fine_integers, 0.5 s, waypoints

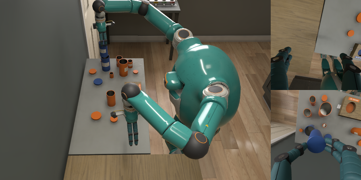R 491 -411 253, 0 0 -100, -11 99 0, 43, tips 0 -30 145, 12 31 146, -12 30 146. L 420 255 228, 0 0 -100, 0 -100 0, 126, tips 0 75 145, 12 -74 147, -12 -74 147. Base. Camera 521 887 1119, -13 -69 -71, -98 17 1
49143,-41123,25293,1771,-31326,59,4288,0,-2987,14469,1151,3060,14642,-1151,2962,14635,41965,25482,22826,-31408,-5,-2,12610,0,7514,14544,1152,-7406,14654,-1152,-7406,14654,0,0,0

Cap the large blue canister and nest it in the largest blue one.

49350,-44503,23438,1939,-31315,46,2828,0,-1379,14090,1151,1707,14343,-1151,1707,14333,41966,25461,22815,-31405,-4,3,12610,0,7514,14544,1151,-7406,14654,-1151,-7406,14654,7,1,1
